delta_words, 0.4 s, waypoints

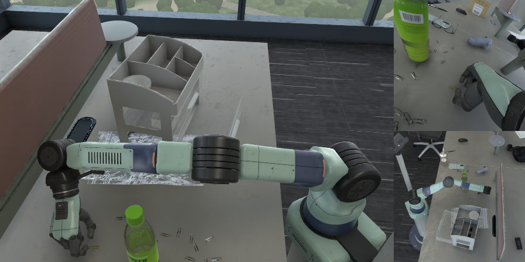R -271 758 434, 29 96 -6, -11 -2 -99, 7, tips 18 31 106, 18 63 108, 6 43 74, -10 40 66, -22 39 60. Camera 776, 0 66 75, 100 0 0

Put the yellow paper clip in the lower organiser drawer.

R right 9 down 23 near 1 tipaway 0t500500500i500500500m500500500r500500500l500500500
